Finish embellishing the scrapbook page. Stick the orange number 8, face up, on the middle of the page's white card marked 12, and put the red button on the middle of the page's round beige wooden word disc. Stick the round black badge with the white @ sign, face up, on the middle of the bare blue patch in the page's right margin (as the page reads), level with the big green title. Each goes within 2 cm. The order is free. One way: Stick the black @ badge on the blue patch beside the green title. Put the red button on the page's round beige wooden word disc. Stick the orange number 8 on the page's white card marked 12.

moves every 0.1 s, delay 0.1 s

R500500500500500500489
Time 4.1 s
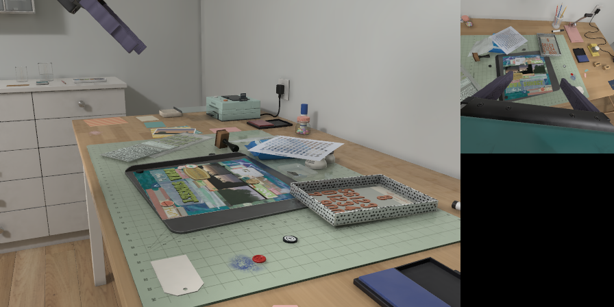C515 R455509467568573501508494400128e399465444

R508505498
R519513496500501499478
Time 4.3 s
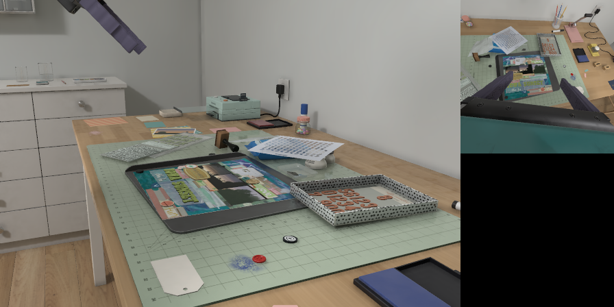C515 R456509467568573501508494400128e399465444

R531521493501501499500
R538525491501501499476
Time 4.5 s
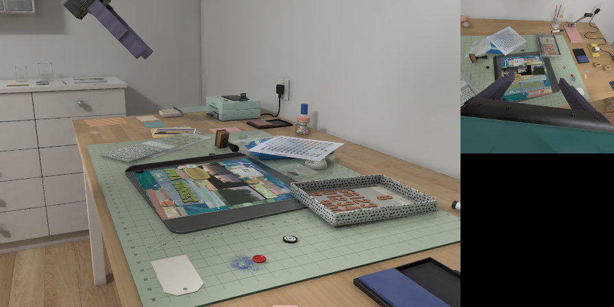C515 R461512466569573501507494400109e402467443

R541527487501501499500
R542528485501501499489
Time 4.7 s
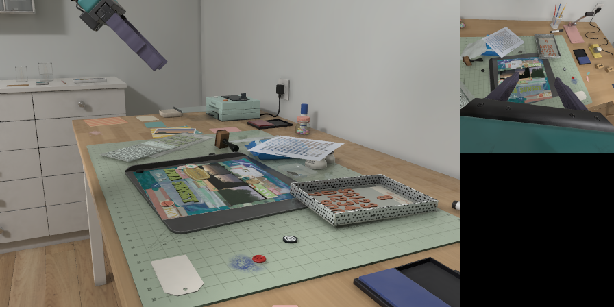C515 R469518463569572501506495400096e408472442

R541528483501501498500
R539528481501501498489
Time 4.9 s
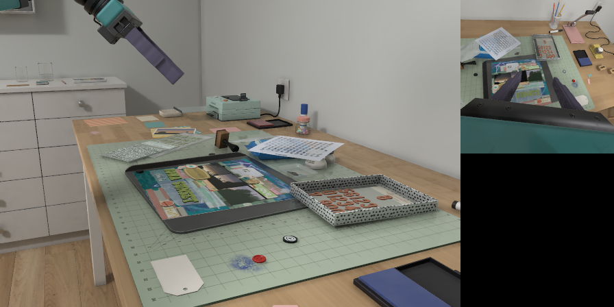C515 R478524460570572500505495400085e415477439

R538528479
R537528478501501499489
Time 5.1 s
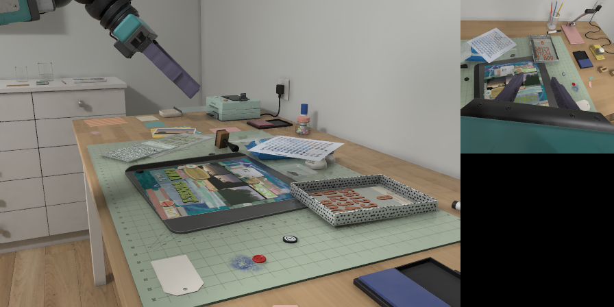C515 R486530456571571500505496400074e421483436

R537528476501501498500
R535528474501501498489
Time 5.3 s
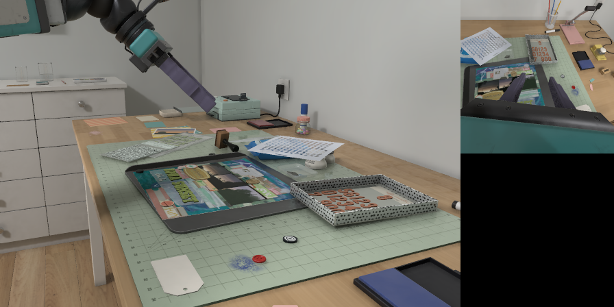C515 R494536451571570500504497400063e427488432

R533528472501501499500
R532527471501501499490
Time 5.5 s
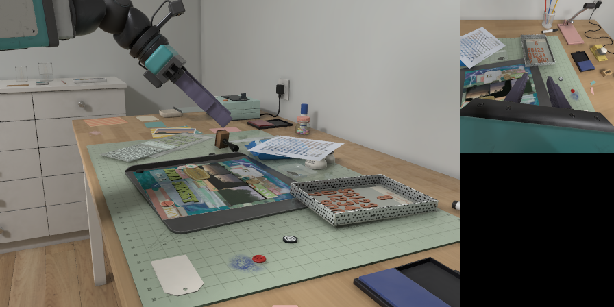C515 R501542446572569500503497400052e433493428

R531527469501501498500
R530528467
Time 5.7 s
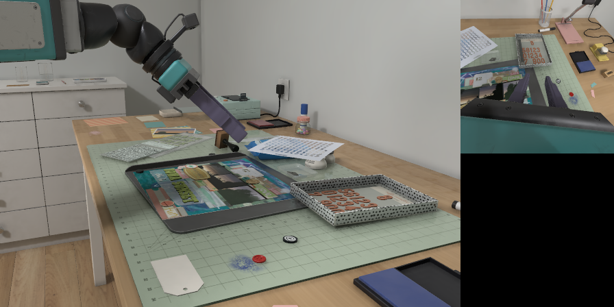C515 R508548439573569500502498400042e438498423

R528529466500502499500
R526528465501502499500
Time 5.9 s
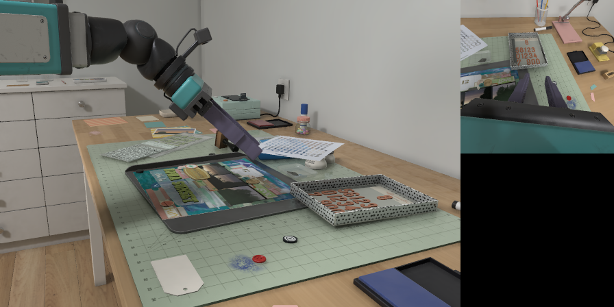C515 R514554432573568500502498400042e443504417

R523528464501501498500
R521527464501501498500
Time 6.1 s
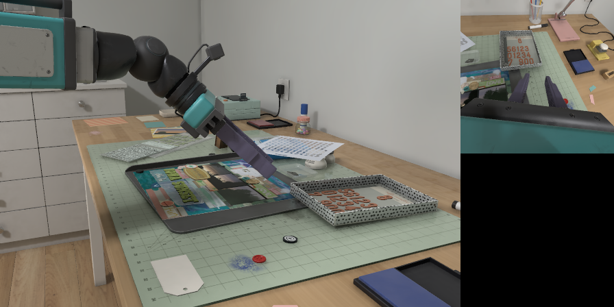C515 R519560425574567500500499400042e447509412

R517523469
R513518475
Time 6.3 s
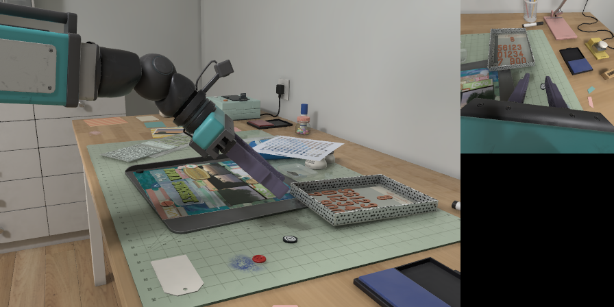C515 R524565417575566500500500400042e450514405

R507511484500501500500
R503505493
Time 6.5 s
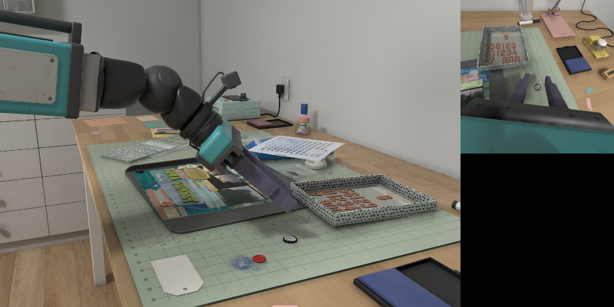C515 R526569413575566500500500400042e452517401

hold
hold
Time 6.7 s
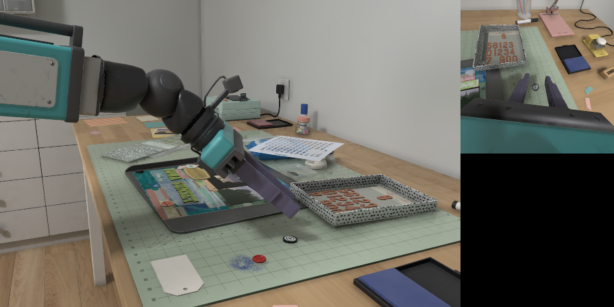C515 R526569412575566500499500400042e453519400

R500501500
R502509500
R505519499
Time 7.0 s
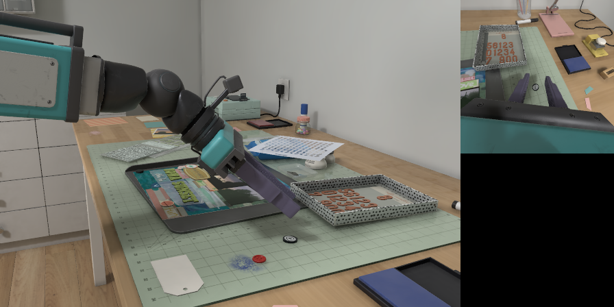C515 R526570412575566499499500400042e453519400

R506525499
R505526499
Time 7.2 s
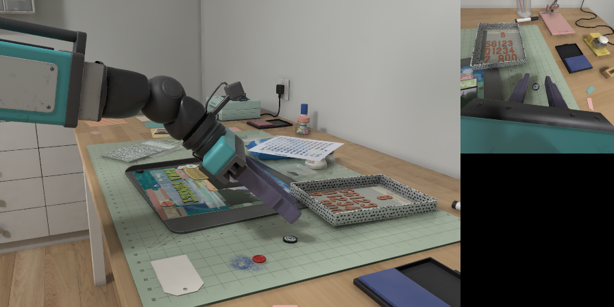C515 R527573412575566499499500400042e454522400

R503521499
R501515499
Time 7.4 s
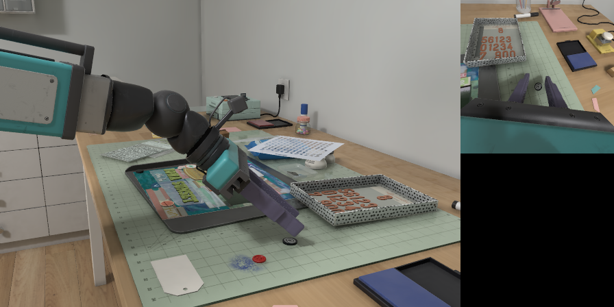C515 R528579412575566499499500400042e455526400

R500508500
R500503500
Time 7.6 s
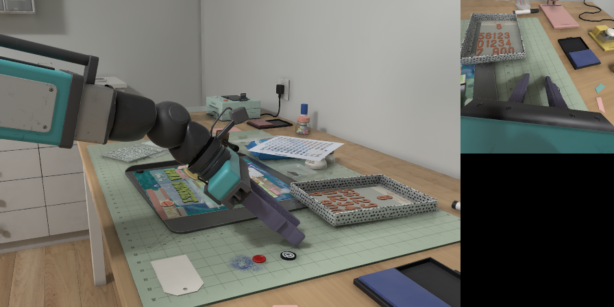C515 R529582411575566499499500400042e455529400

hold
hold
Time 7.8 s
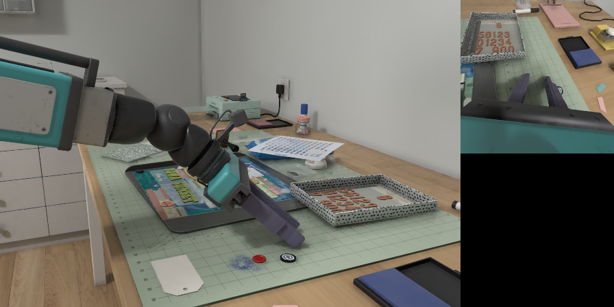C515 R529582412575566499499500400042e455530400

R502493494500503500500
R503485488500507500500
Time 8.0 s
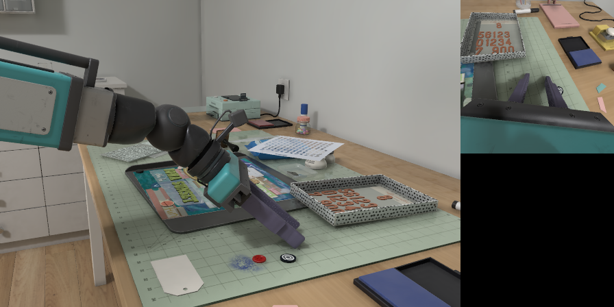C515 R529582412575566499499500400042e455530400

R501485478500512500500
R496493471500516501500
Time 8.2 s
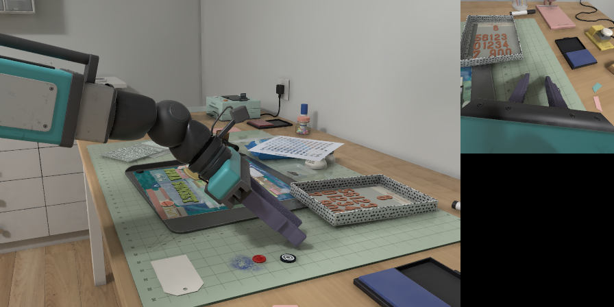C515 R529580409575566496495500400042e456527400

R493502469500516501500
R492508473500514500500
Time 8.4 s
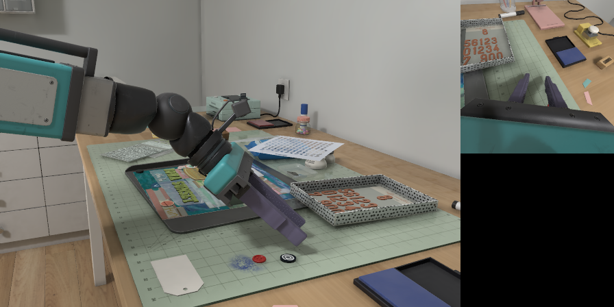C515 R529578403574566488484500401042e456526399

R493511481500509500500
R495512491500504500500
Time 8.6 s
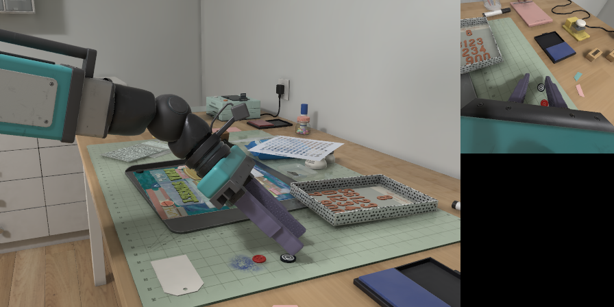C515 R527580397572567481474500403042e455527399

R498509496
hold
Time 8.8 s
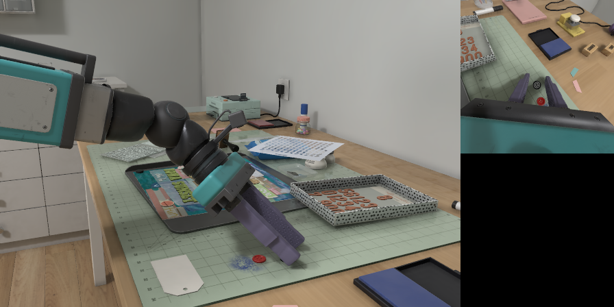C515 R526582395571567478471500404042e455529398

R500502500
hold
